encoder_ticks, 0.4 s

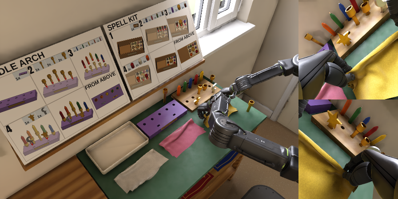R joints 96 26 -114 89 65 -58 76, 592 -80 36, -13 0 -99, 99 0 -13, 0, tips 15 38 102, 19 47 105, 4 45 104, -11 40 103, -23 43 92. L joints 96 26 -114 89 66 -57 74, 592 85 37, -13 0 -99, -99 1 13, 0, tips 15 -34 103, 19 -44 106, 3 -37 105, -11 -38 103, -23 -40 92. Torso joints 648. Base. Camera 120 905 1091, 53 -45 -72, -65 -76 0
3139,2340,756,3063,2786,1390,2909,0,15,38,102,19,47,105,4,45,104,-11,40,103,-23,43,92,3146,2346,747,3064,2797,1401,2894,0,15,-34,103,19,-44,106,3,-37,105,-11,-38,103,-23,-40,92,648,0,0,2048

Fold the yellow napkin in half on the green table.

3111,2312,765,2975,2826,1411,2843,0,19,70,79,16,25,93,4,35,99,-11,40,103,-23,43,92,3117,2317,756,2977,2837,1418,2828,0,19,-70,79,14,-16,91,4,-27,98,-11,-39,103,-23,-41,92,648,0,0,2048
